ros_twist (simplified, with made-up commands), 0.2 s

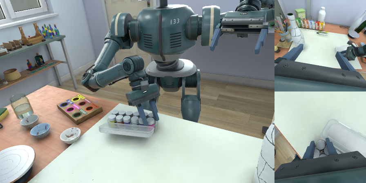R 481 10 51, 30 30 -91, 70 -71 0, 37. L 433 265 300, 79 -30 -53, -38 -93 -3, 110. Base. Camera 1052 171 501, -83 -29 -48, -27 96 -11

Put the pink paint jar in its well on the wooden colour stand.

right_twist: {linear: {x: 0.000, y: 0.000, z: 0.000}, angular: {x: 0.00, y: 0.00, z: 0.00}}
right_gripper: {position: 0.025}
left_twist: {linear: {x: 0.000, y: 0.000, z: 0.000}, angular: {x: 0.00, y: 0.00, z: 0.00}}
left_gripper: {position: 0.110}
cmd_vel: {linear: {x: 0.000, y: 0.000}, angular: {z: 0.00}}
